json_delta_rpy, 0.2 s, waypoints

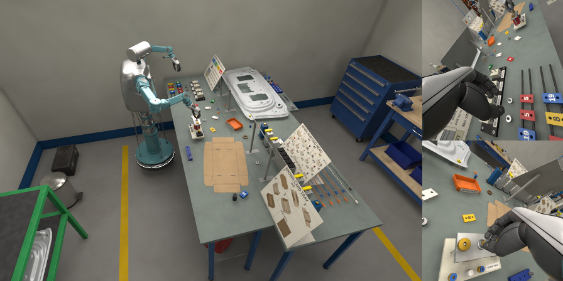R 461 -450 169, -1 1 -100, 79 -61 -1, 4, tips 15 37 124, 24 55 125, 7 57 125. L 410 335 243, 0 -1 -100, -62 78 -1, 28, tips 15 -25 125, 24 -68 126, 6 -68 125. Base. Camera 167 -2107 1466, 18 70 -69, 97 -25 0

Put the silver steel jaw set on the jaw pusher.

{"right": {"position": {"x": 0.1, "y": 0.4, "z": -1.7}, "grip": 0.00, "thumb": {"thumb_x": 0.4, "thumb_y": 2.8, "thumb_z": -0.4}, "index": {"index_x": -0.4, "index_y": -1.5, "index_z": -0.1}, "middle": {"middle_x": -0.1, "middle_y": -1.2, "middle_z": -0.5}}, "left": {"position": {"x": -0.1, "y": 0.0, "z": 0.0}, "grip": 0.28, "thumb": {"thumb_x": 0.1, "thumb_y": 0.0, "thumb_z": 0.0}, "index": {"index_x": 0.2, "index_y": 0.4, "index_z": 0.1}, "middle": {"middle_x": 0.0, "middle_y": 0.0, "middle_z": -0.1}}, "base": {"forward": -0.1, "left": 0.0, "turn_left": 0.0}}
